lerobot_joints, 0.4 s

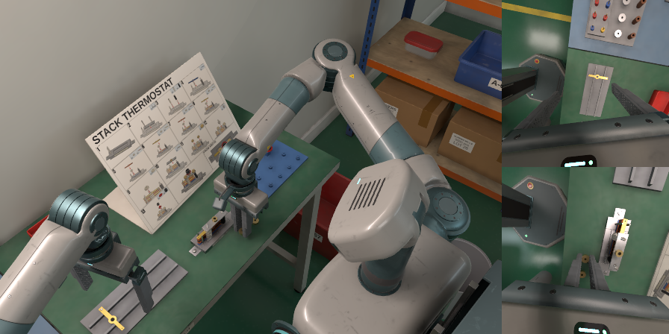R joints 105 24 -100 126 -81 79 3, 439 -50 26, -1 0 -100, 99 12 -1, 18. L joints 118 61 -91 129 116 -99 5, 425 299 171, 0 0 -100, 90 43 0, 128. Torso joints 555. Base. Camera -79 407 1026, 49 -46 -74, -69 -72 -1
{"right_j1.pos": 104.7, "right_j2.pos": 23.7, "right_j3.pos": -100.3, "right_j4.pos": 125.9, "right_j5.pos": -81.2, "right_j6.pos": 78.8, "right_j7.pos": 2.9, "right_grip.pos": 14, "left_j1.pos": 118.4, "left_j2.pos": 60.7, "left_j3.pos": -91.3, "left_j4.pos": 128.5, "left_j5.pos": 115.7, "left_j6.pos": -99.4, "left_j7.pos": 5.5, "left_grip.pos": 100, "t1.pos": 554.6, "forward.pos": 0.0, "left.pos": 0.0, "turn_left.pos": 0.0}

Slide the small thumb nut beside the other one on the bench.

{"right_j1.pos": 104.0, "right_j2.pos": 23.6, "right_j3.pos": -100.7, "right_j4.pos": 126.0, "right_j5.pos": -82.2, "right_j6.pos": 78.5, "right_j7.pos": 3.2, "right_grip.pos": 8, "left_j1.pos": 118.4, "left_j2.pos": 60.7, "left_j3.pos": -91.3, "left_j4.pos": 128.5, "left_j5.pos": 115.7, "left_j6.pos": -99.4, "left_j7.pos": 5.4, "left_grip.pos": 100, "t1.pos": 554.6, "forward.pos": 0.0, "left.pos": 0.0, "turn_left.pos": 0.0}
